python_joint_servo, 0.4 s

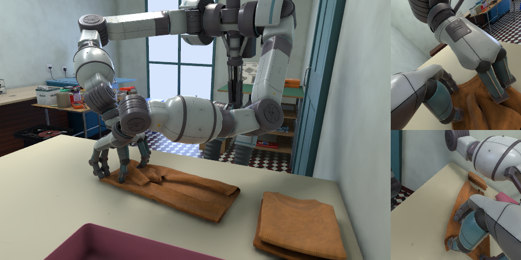R joints 92 42 -116 95 119 -35 -65, 589 -99 843, 0 0 -100, -8 100 0, 48, tips 21 23 154, 30 92 155, 6 92 154. L joints 50 10 -40 75 59 -76 -51, 699 -85 842, 1 0 -100, -9 100 0, 49, tips 21 -23 153, 30 -92 155, 6 -93 154. Torso joints 552. Base. Camera 1207 520 1245, -82 -49 -31, -52 85 3
right.servo_j([1.612, 0.740, -2.025, 1.664, 2.076, -0.612, -1.139])
right.gripper.move(0.048)
right.move_thumb(0.021, 0.023, 0.154)
right.move_index(0.030, 0.092, 0.155)
right.move_middle(0.006, 0.092, 0.154)
left.servo_j([0.870, 0.169, -0.697, 1.301, 1.030, -1.331, -0.889])
left.gripper.move(0.049)
left.move_thumb(0.021, -0.023, 0.153)
left.move_index(0.030, -0.092, 0.155)
left.move_middle(0.006, -0.093, 0.154)
torso.move(0.552)
base.move(0.000, 0.000, 0.000)

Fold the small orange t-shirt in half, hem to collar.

right.servo_j([1.616, 0.737, -2.029, 1.663, 2.070, -0.612, -1.132])
right.gripper.move(0.051)
right.move_index(0.030, 0.094, 0.155)
right.move_middle(0.006, 0.094, 0.155)
left.servo_j([0.872, 0.168, -0.695, 1.296, 1.032, -1.329, -0.894])
left.gripper.move(0.050)
left.move_thumb(0.022, -0.024, 0.153)
left.move_index(0.030, -0.093, 0.154)
left.move_middle(0.005, -0.094, 0.155)
torso.move(0.551)
base.move(0.000, 0.000, -0.001)
